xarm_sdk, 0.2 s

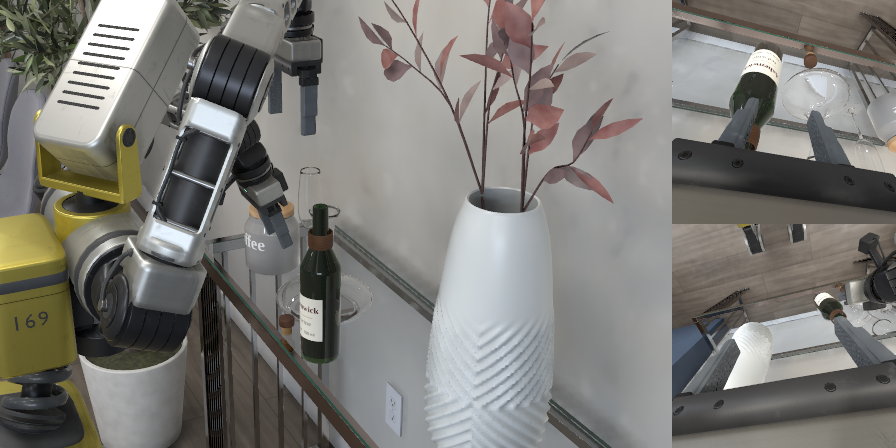R 341 2 1238, 0 0 -100, 0 100 0, 110. L 397 195 960, 34 0 -94, 1 100 0, 57. Camera -185 -1203 1627, 41 82 -39, 90 -44 1
right.set_servo_cartesian([340.9, 2.2, 1237.8, 179.9, 0.0, -180.0])
right.set_gripper_position(850)
left.set_servo_cartesian([397.3, 195.1, 960.2, 180.0, 19.6, 179.5])
left.set_gripper_position(443)

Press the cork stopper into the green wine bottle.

right.set_servo_cartesian([341.2, 2.3, 1237.8, 180.0, 0.0, -180.0])
left.set_servo_cartesian([387.1, 227.9, 924.5, 180.2, 15.1, 186.1])
